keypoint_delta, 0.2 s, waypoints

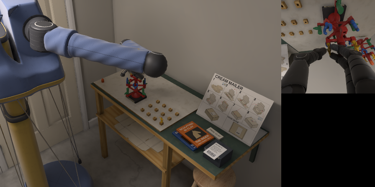R -12 1078 1770, 42 79 45, -58 -14 80, 10, tips 0 -16 177, 15 16 178, -15 15 178. Base. Camera 1300, 0 57 82, 100 1 0

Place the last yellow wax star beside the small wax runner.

R500500500503501496498499503t500497500i500500500m500501501 B499500500
